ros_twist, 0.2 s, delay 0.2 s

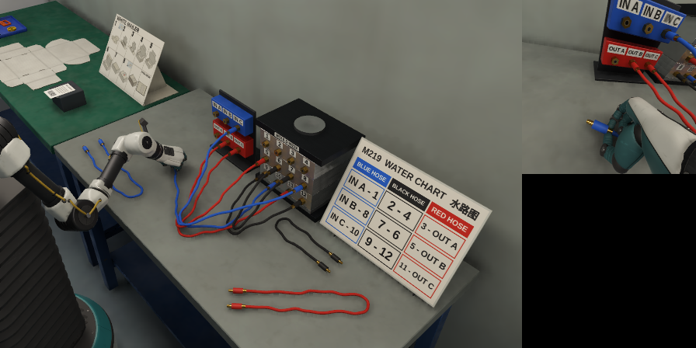R 518 -402 860, 31 21 -93, 56 -83 0, 0, tips 18 35 106, 19 55 108, 7 43 65, -10 41 57, -21 41 52. Base. Camera -731 -1202 2010, 73 27 -64, 35 -94 1

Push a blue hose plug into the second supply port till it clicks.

twist: {linear: {x: 0.057, y: -0.078, z: 0.086}, angular: {x: 0.05, y: -0.11, z: -0.64}}
gripper: {position: 0.000}
thumb: {thumb_x: -0.002, thumb_y: 0.019, thumb_z: -0.012}
index: {index_x: 0.002, index_y: -0.016, index_z: -0.012}
middle: {middle_x: 0.000, middle_y: 0.000, middle_z: 0.000}
ring: {ring_x: 0.002, ring_y: 0.008, ring_z: -0.004}
little: {little_x: 0.000, little_y: 0.000, little_z: 0.000}
cmd_vel: {linear: {x: 0.000, y: 0.000}, angular: {z: 0.00}}
